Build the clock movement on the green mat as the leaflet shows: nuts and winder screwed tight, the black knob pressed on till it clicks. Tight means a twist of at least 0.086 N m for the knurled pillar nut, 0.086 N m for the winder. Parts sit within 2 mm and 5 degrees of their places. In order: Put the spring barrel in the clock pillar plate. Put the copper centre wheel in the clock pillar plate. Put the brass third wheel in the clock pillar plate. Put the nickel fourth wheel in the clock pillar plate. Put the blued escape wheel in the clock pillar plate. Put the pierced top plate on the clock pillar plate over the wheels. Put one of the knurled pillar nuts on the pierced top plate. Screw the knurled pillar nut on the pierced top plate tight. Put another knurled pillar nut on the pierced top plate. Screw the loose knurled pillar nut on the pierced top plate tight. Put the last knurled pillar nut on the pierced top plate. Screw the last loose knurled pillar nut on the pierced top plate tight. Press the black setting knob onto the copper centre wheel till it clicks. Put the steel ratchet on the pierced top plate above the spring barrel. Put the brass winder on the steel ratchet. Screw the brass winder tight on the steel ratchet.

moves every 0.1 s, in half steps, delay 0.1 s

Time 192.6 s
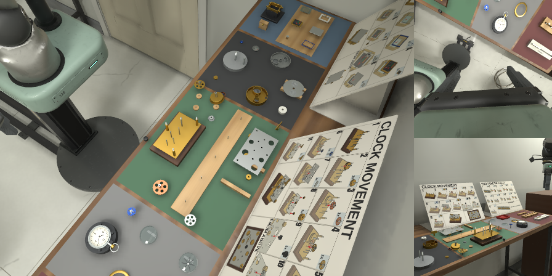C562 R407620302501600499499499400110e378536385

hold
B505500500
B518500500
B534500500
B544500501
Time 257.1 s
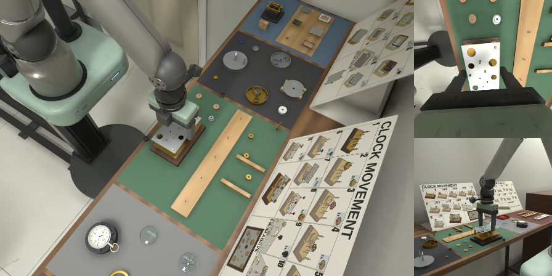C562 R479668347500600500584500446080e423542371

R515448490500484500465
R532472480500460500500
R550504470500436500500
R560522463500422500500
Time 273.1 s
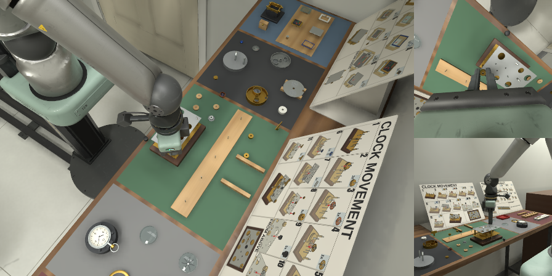C562 R477667331500600499498501600013e414546351

R498500499500614500500
R498500499498614499500
R498500499498614499500
R498500499500614500500e510498517
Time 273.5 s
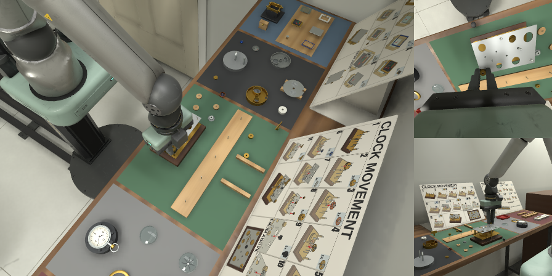C562 R477667331500600499575501566013e418545357

R498500499501614498500
R498500499501614498500
R498500499500614500500
R498500499500612500500
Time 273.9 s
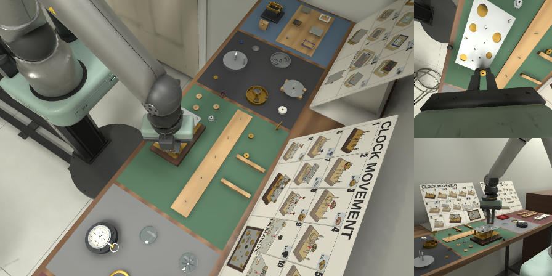C562 R478667331500600499599500484013e421544361

R498500499500612500500
R498500499500614500500
R498500499500614500500
R498500499500614500500
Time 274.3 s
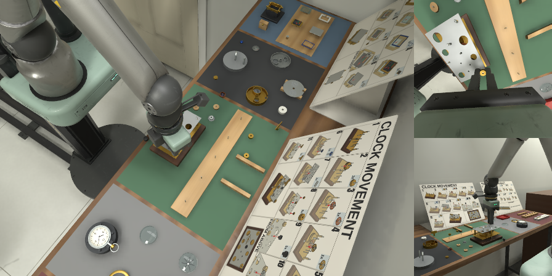C562 R478667331500600499551499414013e424544366

R498500499498608499500e508500515
R498500499498580499500
R498500499500546500514
R498500499500522500508
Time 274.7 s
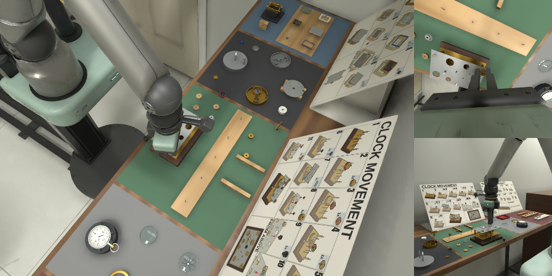C562 R478667331500600499485499401013e426544369

hold
hold
hold
hold
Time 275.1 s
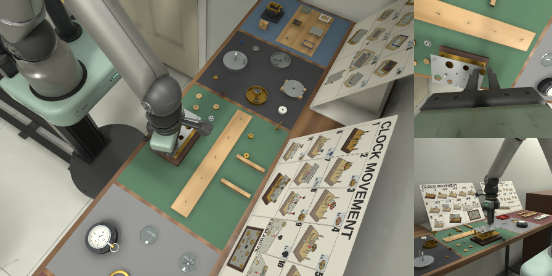C562 R477667331500600499479499402021e426544370

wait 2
R502500501500484500500
R502500501500464500500
R500500500500432500500
R500500500500402500500
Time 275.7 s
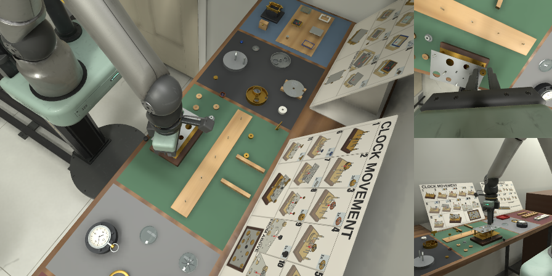C562 R477667331500600499492499400021e426544369

R500500500499390502500
R500500500499388502500
R500502500500386500500
R500502500500386500500
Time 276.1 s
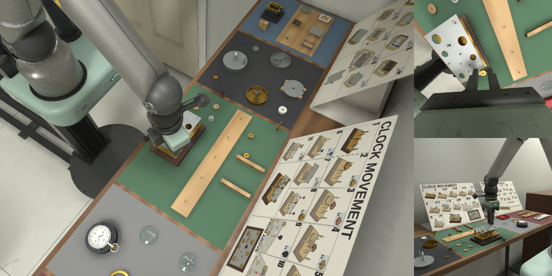C562 R478667331500600499566499425021e424544366

R500500500499388502500
R500500500501388502500e485502473
R500500500501386502500
R500500500500386500500
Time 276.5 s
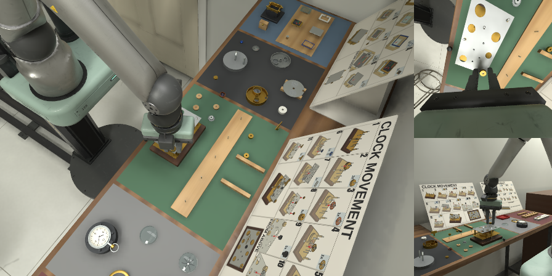C562 R478667331500600499600500502021e421544361

R501500502500386500500
R500500500499388502500
R501500498499388502500
R500500500500386500500e481506470
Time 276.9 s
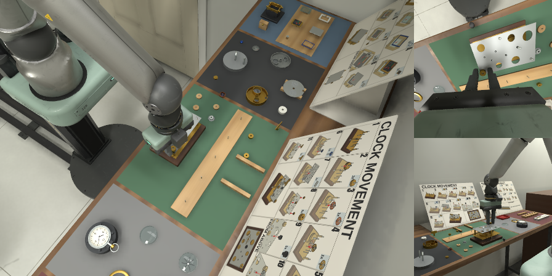C562 R478667331500600499562501578021e418545356

R498500499502386501500
R500500500499388502500
R502500501499388502500
R499502502499386502500
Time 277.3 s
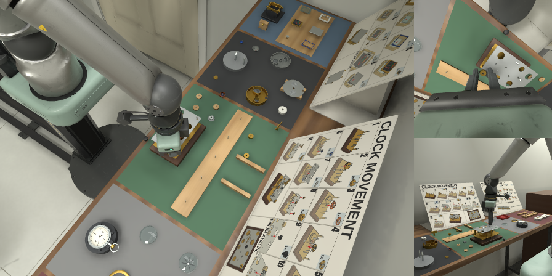C562 R478667331500600499480501598021e414546350

R500500500500386500500e477514463
R500500500500388500500
R499500498500388500500
R502502501499386502500
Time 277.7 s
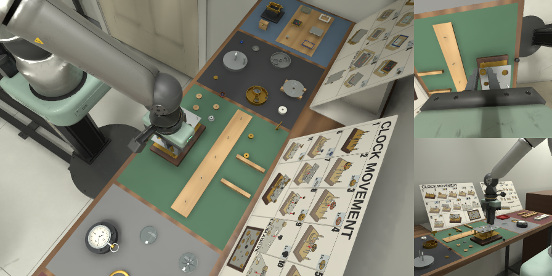C562 R478667331500600499412501548021e410549342

R500502500499386502500
R500500500500394500500
R500500500500422500500
R500500500500454500479
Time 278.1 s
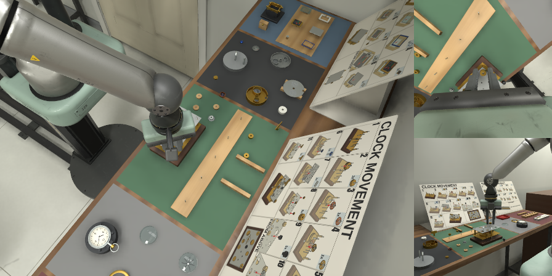C562 R478667331500600499406500465021e405554334

R500500500500478500500
Re496506491
hold
hold
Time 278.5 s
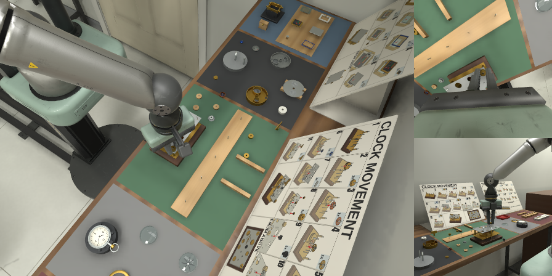C562 R477667331500600499416499445013e404556331

hold
R502500501500516500500
R502500501500536500500
R502500501500568500500
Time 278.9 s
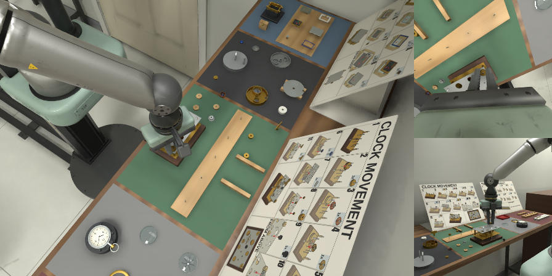C562 R477667331500600499414499449013e404555331

R502500501501598498500
R502500501501612498500
R502500501501614498500
R502500501501612498500
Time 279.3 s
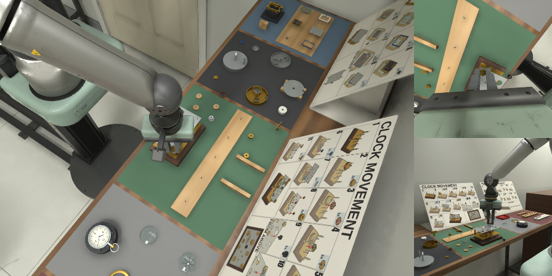C562 R477667331500600499403500524013e410550341

R502500501501614498500
R502500501500614500500e518488532
R501500502500614500500
R501500502501614498500
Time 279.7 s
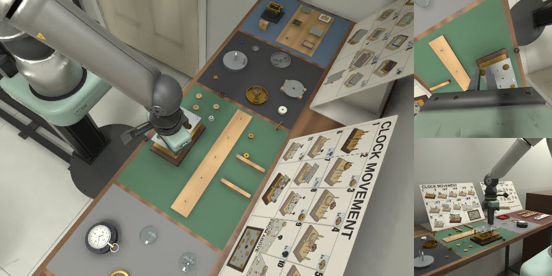C562 R478667331500600499447500585013e413547347

R501500502499614498500
R499500502498612499500
R501500502500612500500
R501500502501614498500
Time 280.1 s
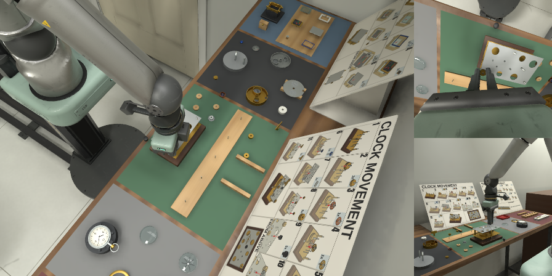C562 R478667331500600499531501595013e417545354

R501500502501614498500e510496517
R501500502501612498500
R501500502501612498500
R501500502501614498500
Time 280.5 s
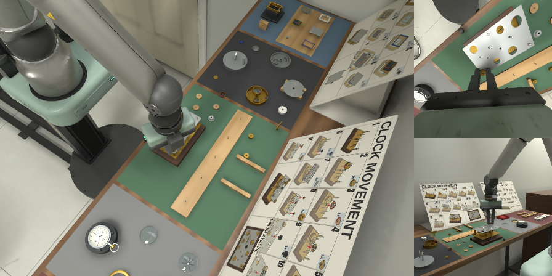C562 R478667331500600499593501538013e420544359

R501500502501614498500
R501500502501612498500
R501500502501612498500
R501500502499614498500
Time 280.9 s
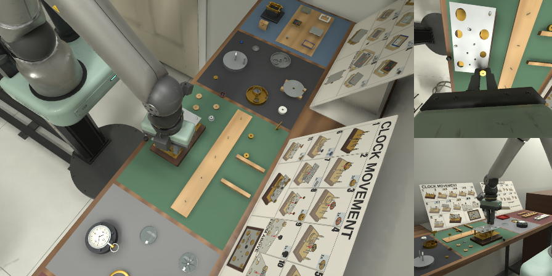C562 R477667331500600499583500444013e424544365

R501500502499614498500
R501500502501614498500e508500515
R501500502501608498500
R501500502500578500500
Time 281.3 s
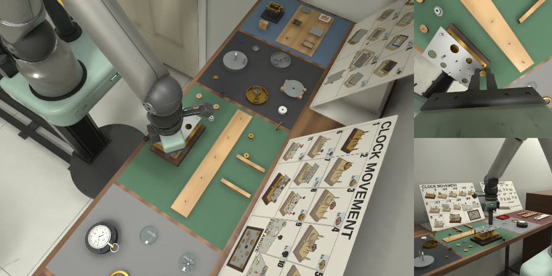C562 R477667331500600499511499401013e426544369

R501500502500546500514
R501500502500522500509
hold
hold
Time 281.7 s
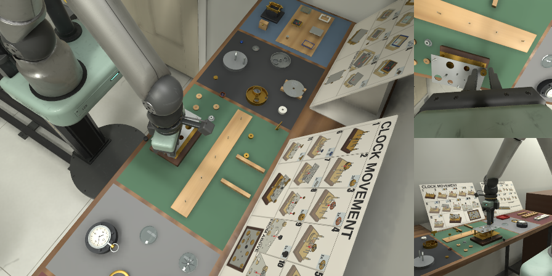C562 R478667331500600499479499402022e427544370

hold
hold
R500500500500482500500
R500500500500458500500
R499500498500426500500
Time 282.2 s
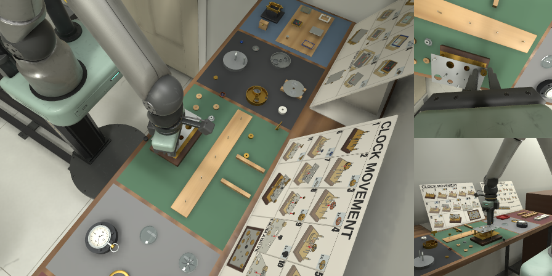C562 R478667331500600499485499401022e427544370

R499500498500398500500
R500500500500386500500
R500500500500382500500
R500500500499382502500
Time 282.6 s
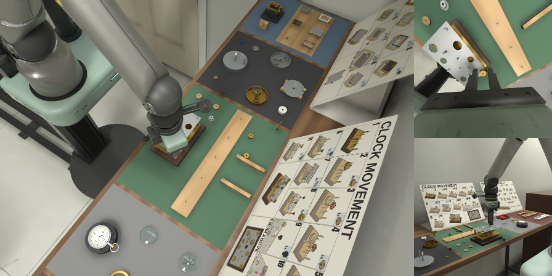C562 R478667331500600499553499415022e425544367

R500500500499384502500e484502475
R500500500501384502500
R499500498502384501500
R500500500500382500500
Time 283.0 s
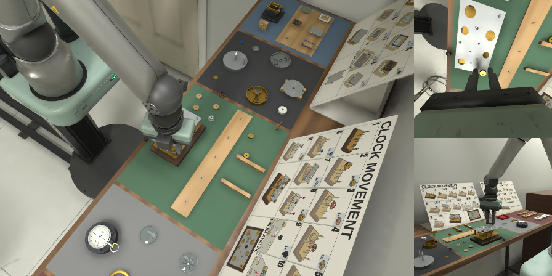C562 R477667331500600499600500500022e421544360

R499500502500384500500
R500500500499384502500
R501500498499384502500
R500500500500384500500e481506470
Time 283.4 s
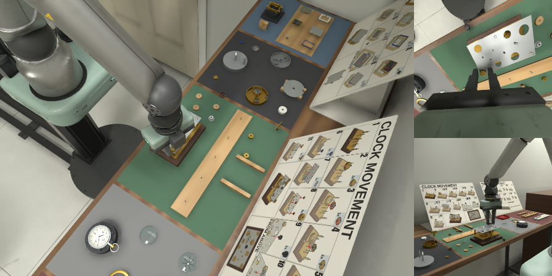C562 R477667331500600499571501571022e419545357

R498500499500384500500
R498500499499384502500
R500500500499388502500
R500500500500414500500
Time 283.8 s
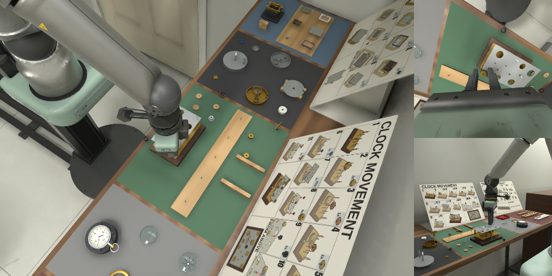C562 R477667331500600499479501598022e414547349

R500500500500446500478
R500500500500474500500
R500500500500492500500
hold
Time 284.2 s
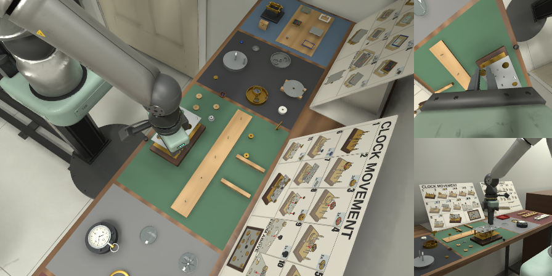C562 R477667331500600499446501584014e413547348

hold
hold
R500500500500516500500
R500500500500538500500
R500500500500572500500
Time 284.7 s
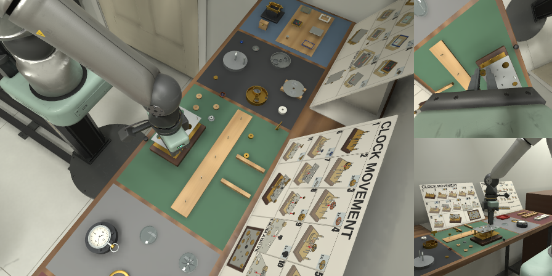C562 R477667331500600499450501586013e413547348

R500500500500602500500e513494520
R500500500500614500500
R500500500501616498500
R500500500501616498500
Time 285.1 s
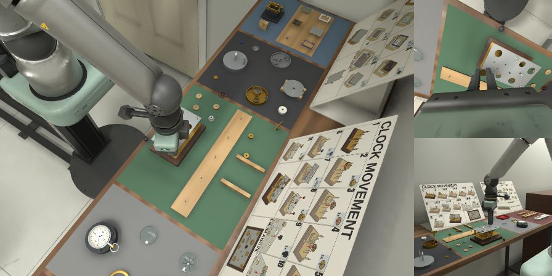C562 R477667331500600499517501599013e416546353

R500500500501616498500
R498500499500618500500
R498500499500618500500
R498500499501616498500
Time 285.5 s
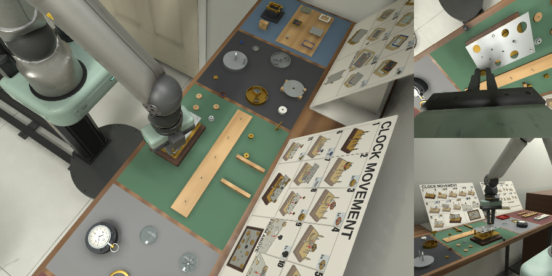C562 R477667331500600499588500548013e420544359

R498500499501616498500
R498500499500616500500e510498515
R498500499500618500500
R498500499500618500500
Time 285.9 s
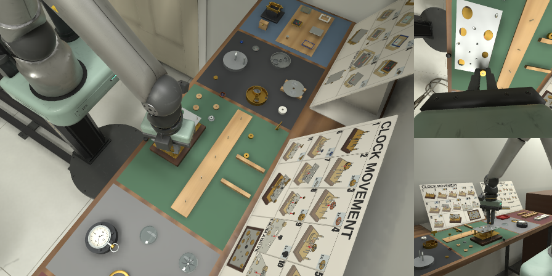C562 R478667331500600500593500462013e422544363

R498500499500618500500
R498500499500618500500
R498500499498612499500
R498500499498586499500
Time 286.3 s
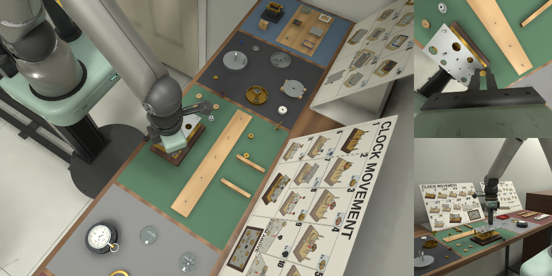C562 R478667331500600500528500404014e426544368

R500500500500552500500
R500500500500526500500
hold
hold
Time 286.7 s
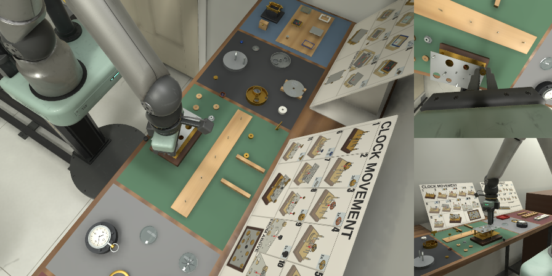C562 R477667331500600499483499401014e427544370

hold
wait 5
R500500500500500500515
R500500500500500500508
hold
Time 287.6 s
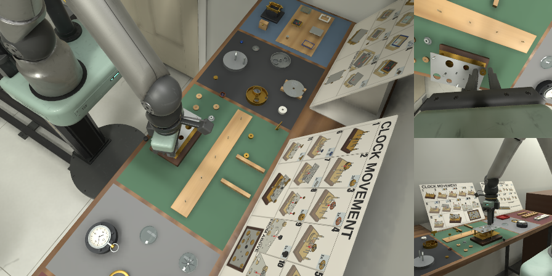C562 R477667331500600499482499402029e427544370

hold
hold
hold
R500482500
R504468499500496500508
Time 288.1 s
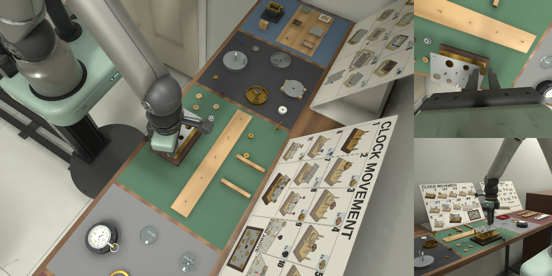C562 R477667331500600499483499402022e427544370

R520468501500484500500
R543482503500470500500
R563502503500456500500
R576518504500444500500e545528471
